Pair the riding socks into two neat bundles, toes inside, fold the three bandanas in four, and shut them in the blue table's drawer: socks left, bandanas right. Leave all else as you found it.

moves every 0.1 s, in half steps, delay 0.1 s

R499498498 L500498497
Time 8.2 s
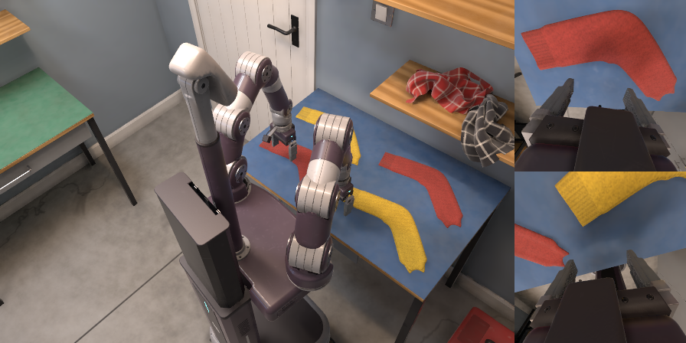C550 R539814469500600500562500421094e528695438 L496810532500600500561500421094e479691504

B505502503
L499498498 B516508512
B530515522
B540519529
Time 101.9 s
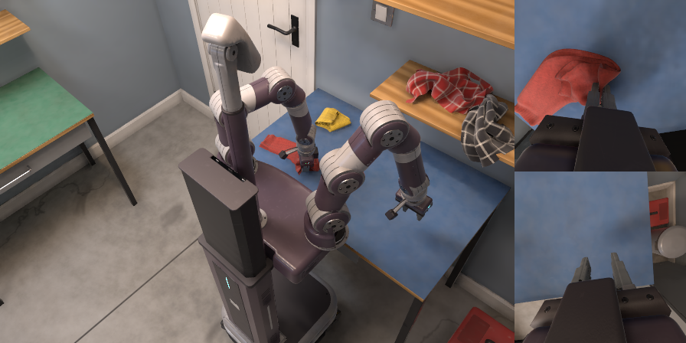C550 R596794443522595522571500429040e554677425 L516828525499599517508517402008e495706504

hold
L500498512501496497500
L499492514500492493500
L498484517499488491500
L497476515500486488500
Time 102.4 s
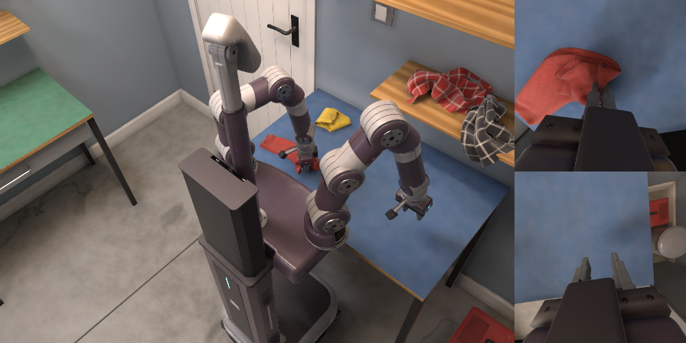C550 R596794444522595522571500429040e554677425 L516827526501599515513515402008e493705505

L498472517499484487500
L498470520499484487500
L498470524501484486500
L494474526501484486500
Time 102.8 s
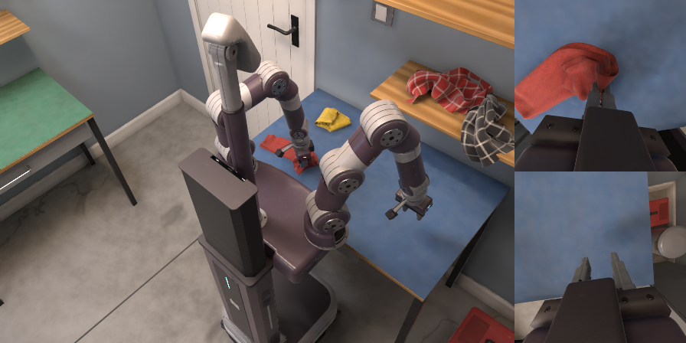C550 R596794444522595522571500429040e554677425 L514822528508599514526511404007e488700506

L494474526499482487500
L494476526498482485500
L492480526498482485500
L491482528501482486500
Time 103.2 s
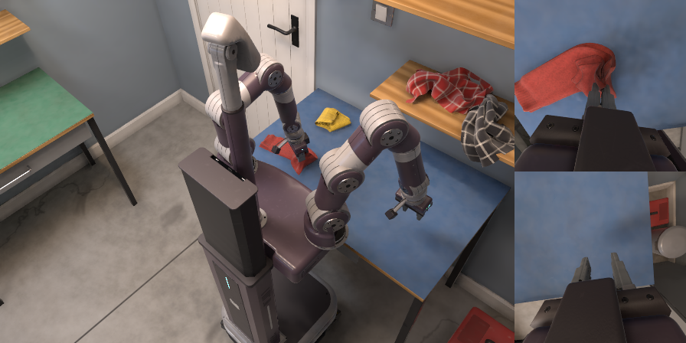C550 R596794444522595522571500429040e554677425 L512818532516598513539506408006e486696510

L487486526499482487495
L485490522497482488500
L485496522494482494500
L501500495502504503500
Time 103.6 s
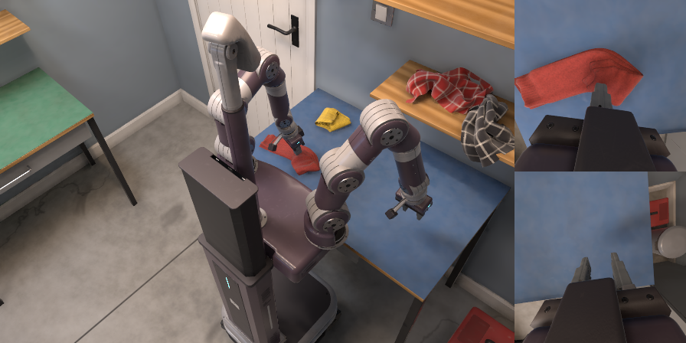C550 R596794444522595522571500429040e554677425 L509816537523596514552500414000e484694516

L509502483505512504500
hold
L497498499
hold
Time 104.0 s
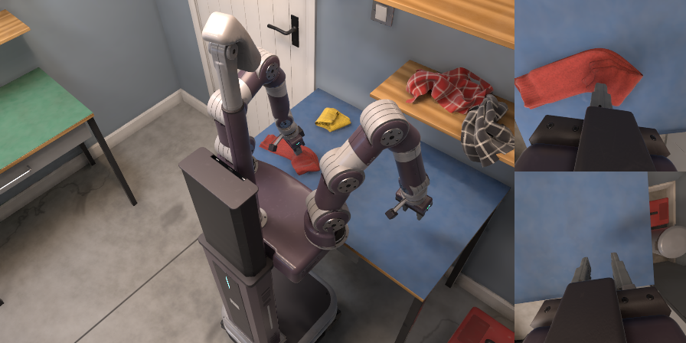C550 R596794444522595522571500429040e554677425 L511816536522596514548502413000e484694513

hold
L505498488500506504514
L511500475499512510520
L516502463498518513500
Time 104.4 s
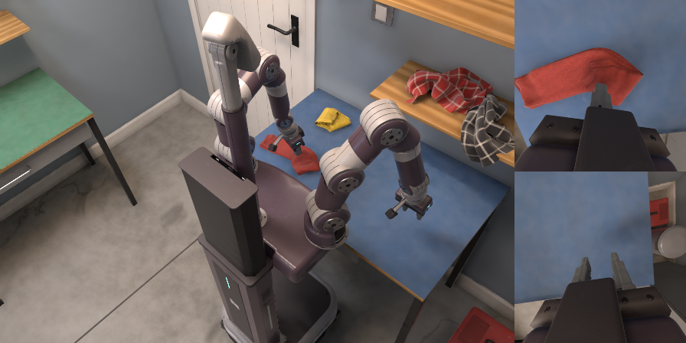C550 R596794444522595522571500429040e554677425 L511816534520597514546503411020e486694511

L518504459497522515513
L516504460498524517500
L512506465498524517513
L507508473498524517500
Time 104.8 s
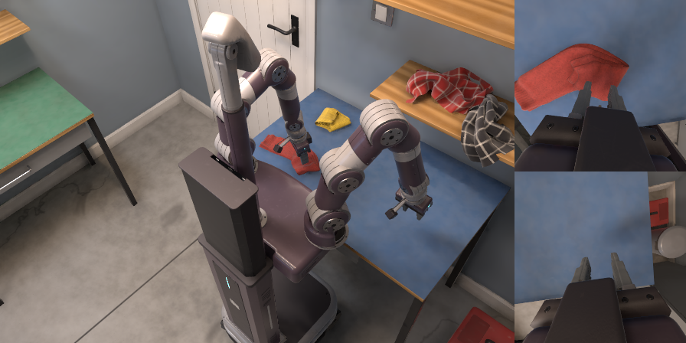C550 R597794444522595522571500429040e554677425 L515817526510599510530507405045e493694508

L504512479497524515506
L502514487498520513500
L500516496499514510500
L497522499
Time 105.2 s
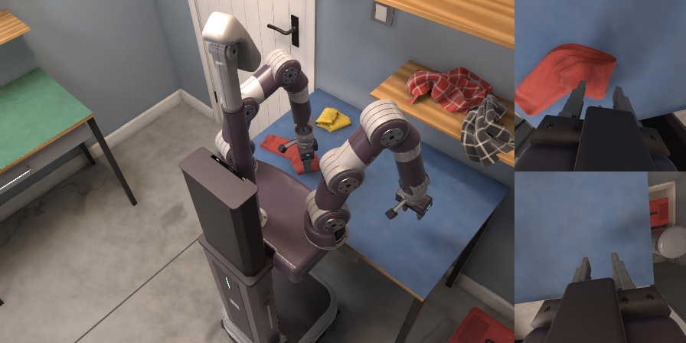C550 R597794444522595522571500429040e554677425 L517820523500600508514508401052e501696509

L497526499
L497522499
L497514499
L497506499
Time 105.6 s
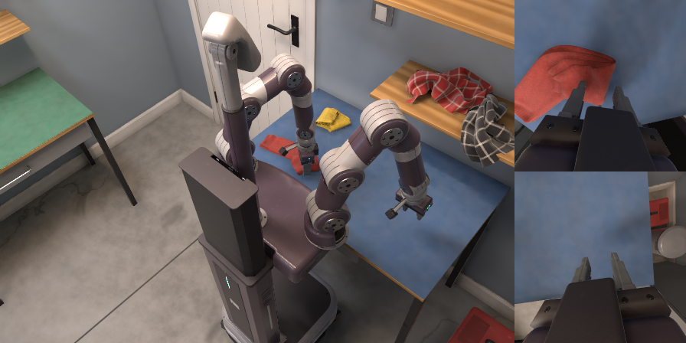C550 R597794444522595522571500429040e554677425 L516825523499600508512508401052e502701509

hold
hold
L499500498
L500502500
L498504501
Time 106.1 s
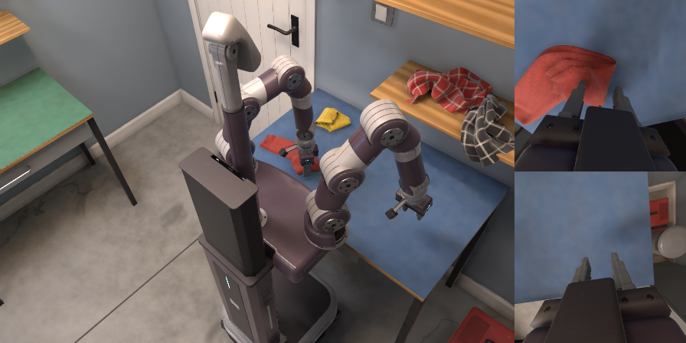C550 R597794444522595522571500429040e554677425 L516826522499600508512508401052e502701509

L498506501
L498506501
L497506499
L497504499
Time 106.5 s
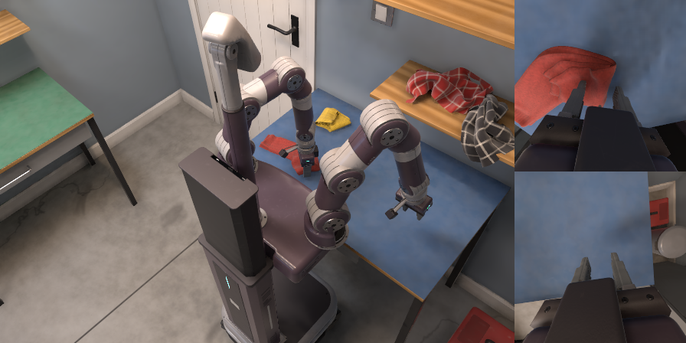C550 R597794444522595522571500429040e554677425 L516827523499600508512508401052e502703510

L498504501
L498506501
hold
hold
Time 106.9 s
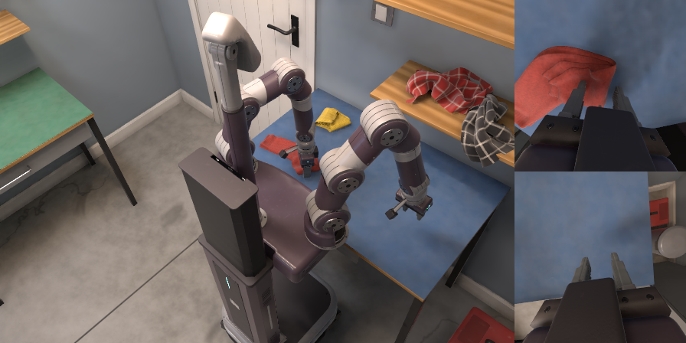C550 R596794444522595522571500429040e554677425 L516828523499600508512508401052e502703510

hold
L498506501
hold
L497504499498502501492
hold
L498506501497500499500
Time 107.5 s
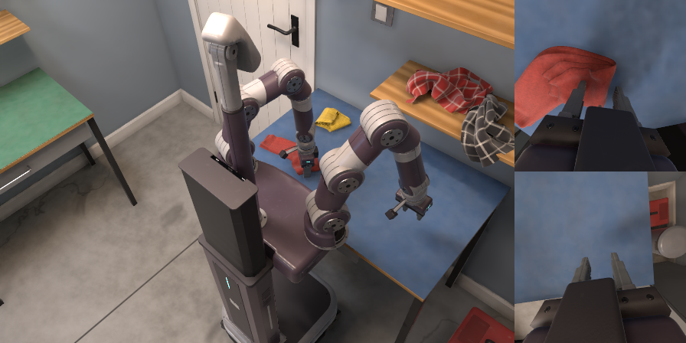C550 R596794444522595522571500429040e554677425 L516828523499600508512509401044e502703509

hold
L498506497497500499491
hold
L498506497498500501497
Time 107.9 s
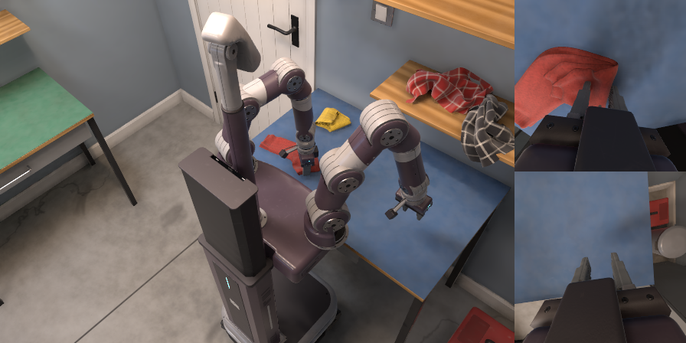C550 R596794444522595522571500429040e554677425 L517828523499600508512508401036e502703510

hold
L497506495497500499490
L497508495497500499490
L495508496
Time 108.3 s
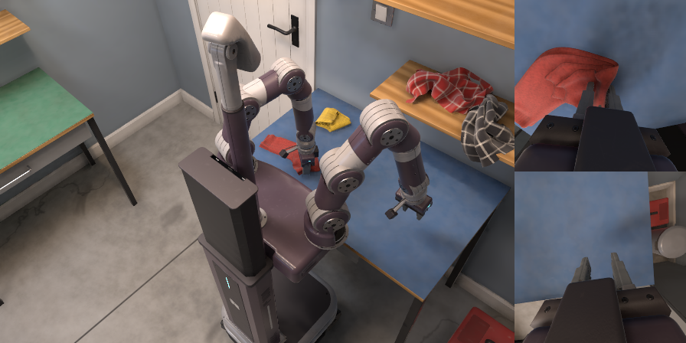C550 R596794444522595522571500429040e554677425 L517828523499600509512509401024e502703509

L495506496
L497506495497502499490
L497506495497500499490
L495508496
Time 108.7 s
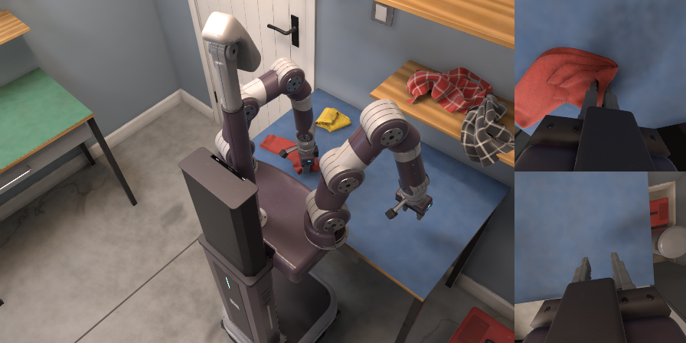C550 R596794444522595522571500429040e554677425 L517828523499600508512508401015e502703509

hold
L497506495498502501492
L497506495498502501492
hold
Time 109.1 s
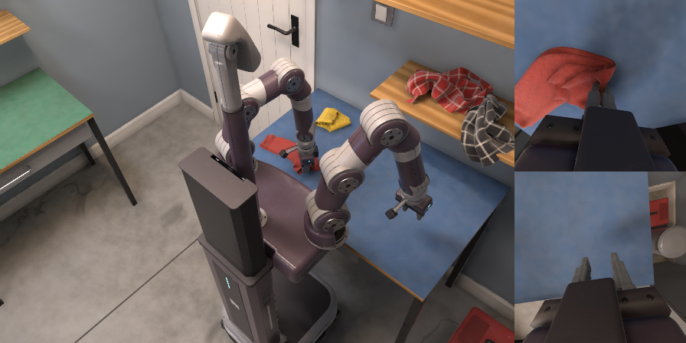C550 R596794444522595522571500429040e554677425 L517828523499600509512509401007e502703509

hold
hold
hold
hold
L496506498
hold
hold
hold
hold
hold
hold
hold
hold
hold
L496504498
hold
L496506498
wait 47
L496500500497494499500
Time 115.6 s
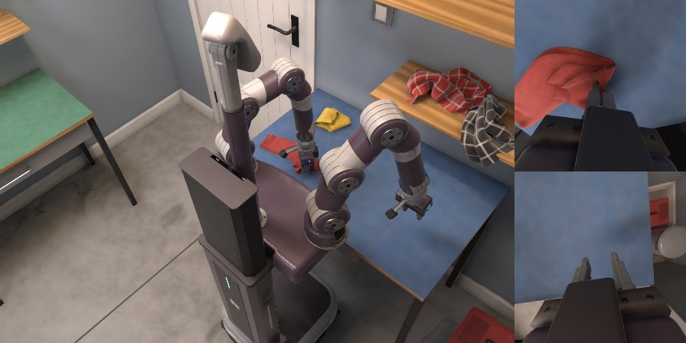C550 R596794444522595522571500429040e554677425 L517828523499600508512508401007e502703509

L493494504496490498500
L492486509498486497500
L489480513498482497500
L489476518497480495500
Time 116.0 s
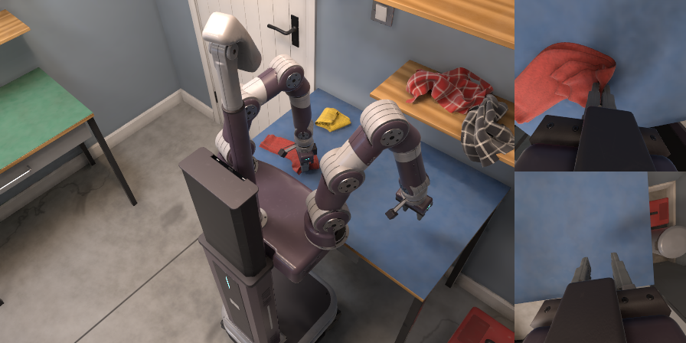C550 R597794444522595522571500429040e554677425 L515825524501600506522506403007e501700512

L490476519497480495500
L490476522498482497500
L490476527500482496500
L490480527500482496500
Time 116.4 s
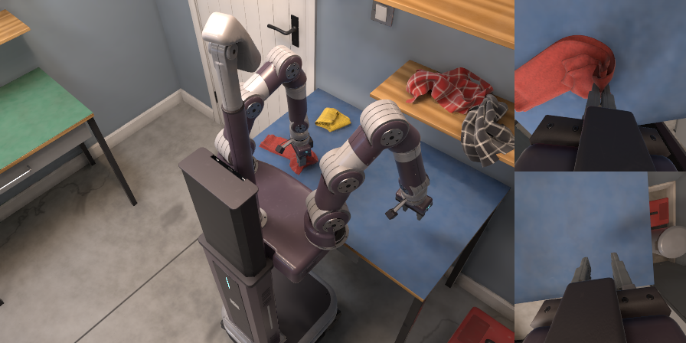C550 R597794444522595522571500429040e554677425 L512821528503600504536502407007e500696517

L491480528500482496500
L491482533501482495500
L493482536500482493500
L492482539500482493500
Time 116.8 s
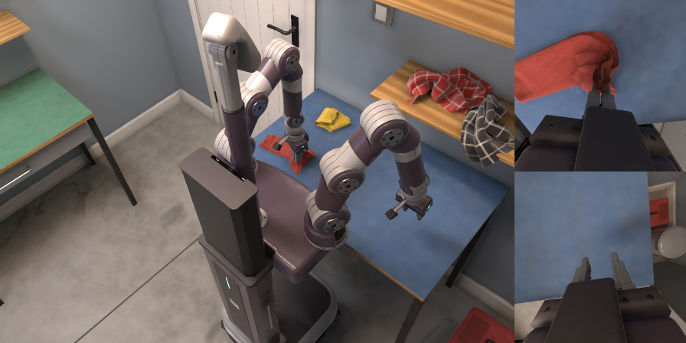C550 R597794444522595522571500429040e554677425 L509819532506600502548499412006e499693524

L490488536500482496500
L489490534498482497500
L487494526495482499495
Re500500500 L487498521493482500500e481502520
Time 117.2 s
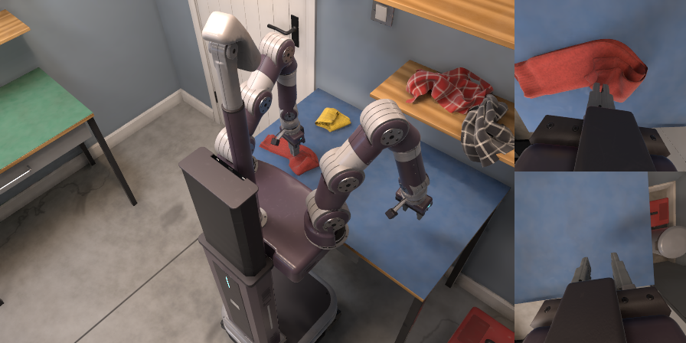C550 R597794444522595522571500429040e554677425 L507819538508600502558497418001e496692528

L503498494502504499500e500502488
Le505496481
L500494493504504500500
hold
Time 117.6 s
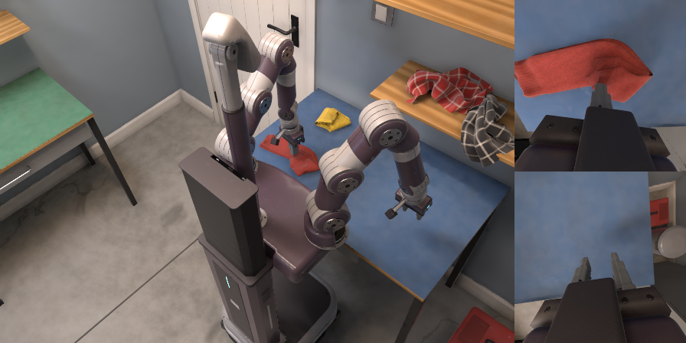C550 R597794444522595522571500429040e554677425 L507818538508600502558497418000e495692528

hold
hold
hold
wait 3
L500500500 B499500500
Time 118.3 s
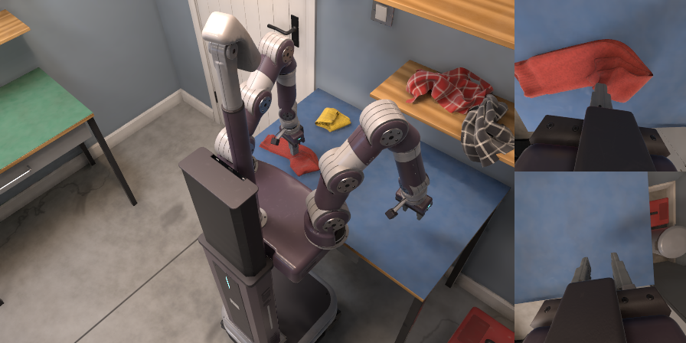C550 R597794444522595522571500429040e554677425 L507818538508600502557497418000e496692528

L501498502 B498500500
L501498502 B498500500
L501500502 B497500500
L505500504 B496500500
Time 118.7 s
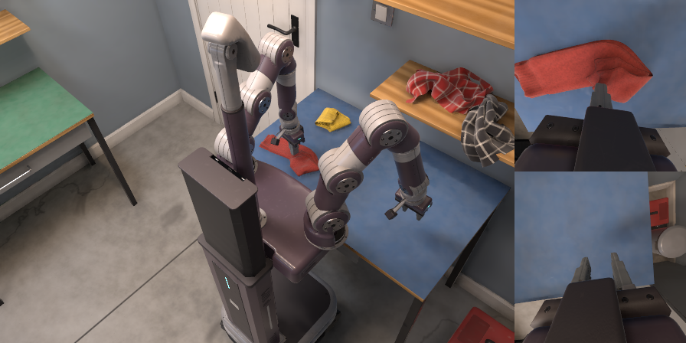C550 R596794443522595522571500429040e553677424 L507818538508600502557497418000e495693528

L505498504 B496500500
L505498504 B495500500
L507498508 B494500500
L507498508 B494500500
